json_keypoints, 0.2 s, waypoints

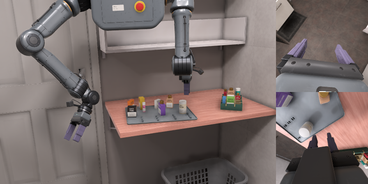R 302 -306 121, 0 0 -100, 97 -25 0, 35. L -204 271 53, -59 33 -74, 70 67 -26, 94. Base. Camera -1241 -125 536, 96 8 -25, 7 -100 -4
{"right": {"points": [302.4, -305.9, 241.3, 275.9, -299.3, 121.3, 328.8, -313.1, 121.3]}, "left": {"points": [-133.6, 231.0, 141.5, -164.4, 309.0, 38.5, -244.0, 232.8, 67.6]}, "base": [0.0, 0.0, 0.000]}

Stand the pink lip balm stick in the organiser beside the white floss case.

{"right": {"points": [298.1, -253.3, 242.3, 271.4, -247.1, 122.3, 324.6, -260.0, 122.3]}, "left": {"points": [-133.5, 230.9, 141.5, -164.3, 308.9, 38.4, -243.9, 232.7, 67.6]}, "base": [0.0, -0.1, 0.000]}
